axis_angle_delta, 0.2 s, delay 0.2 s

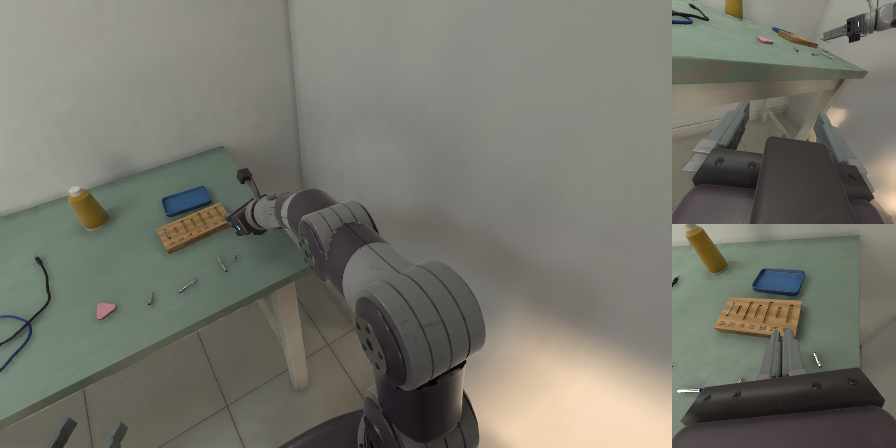R 661 -162 856, 77 31 -56, 37 -93 -1, 6. L 393 227 757, 77 -63 -13, -61 -78 12, 94. Camera 9 -42 1477, 58 -37 -73, -54 -84 0

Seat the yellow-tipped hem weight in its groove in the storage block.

right position: 6.6 1.5 -0.2; rotation: -0.04 0.00 -1.00 16.4; gripper: 0.0
left position: 0.1 0.0 0.0
